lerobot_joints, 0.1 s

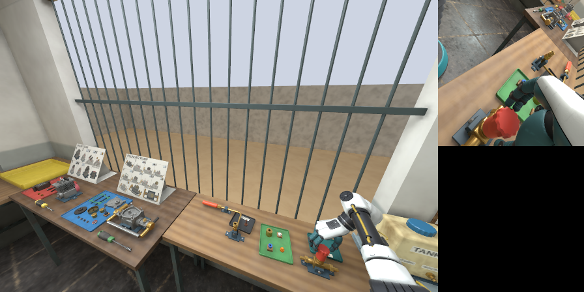R joints 45 40 50 65 -107 -95, 478 -475 123, 1 1 -100, 18 98 1, 50, tips 15 14 125, 23 79 125, 7 79 126, -10 41 66, -22 39 59. Torso joints 412. Base. Camera 89 -13 735, 93 -7 -35, -7 -100 0
{"j1.pos": 45.3, "j2.pos": 39.5, "j3.pos": 50.4, "j4.pos": 65.4, "j5.pos": -106.7, "j6.pos": -94.8, "grip.pos": 52, "thumb_x.pos": 15.1, "thumb_y.pos": 14.2, "thumb_z.pos": 124.5, "index_x.pos": 23.4, "index_y.pos": 78.5, "index_z.pos": 125.4, "middle_x.pos": 6.6, "middle_y.pos": 79.2, "middle_z.pos": 125.6, "ring_x.pos": -10.1, "ring_y.pos": 40.7, "ring_z.pos": 65.7, "little_x.pos": -21.6, "little_y.pos": 39.4, "little_z.pos": 59.3, "t1.pos": 411.9, "forward.pos": 0.0, "left.pos": 0.0, "turn_left.pos": 0.0}

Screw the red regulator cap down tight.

{"j1.pos": 47.0, "j2.pos": 38.8, "j3.pos": 48.3, "j4.pos": 63.1, "j5.pos": -108.4, "j6.pos": -97.4, "grip.pos": 52, "thumb_x.pos": 15.2, "thumb_y.pos": 14.3, "thumb_z.pos": 124.5, "index_x.pos": 23.4, "index_y.pos": 78.4, "index_z.pos": 125.4, "middle_x.pos": 6.6, "middle_y.pos": 79.5, "middle_z.pos": 125.6, "ring_x.pos": -10.1, "ring_y.pos": 40.4, "ring_z.pos": 66.0, "little_x.pos": -21.5, "little_y.pos": 39.1, "little_z.pos": 59.3, "t1.pos": 411.9, "forward.pos": -0.1, "left.pos": 0.1, "turn_left.pos": 0.0}
